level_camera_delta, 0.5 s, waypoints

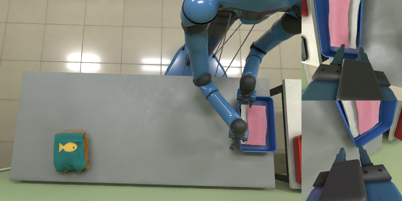R 505 1325 11, 33 91 -24, 90 -38 -21, 44. L 559 1327 208, 29 89 -36, -91 37 19, 44. Base. Camera 1452, 1 99 17, 100 -1 0

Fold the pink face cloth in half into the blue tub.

R432488513504525497510 L480487510501524498510
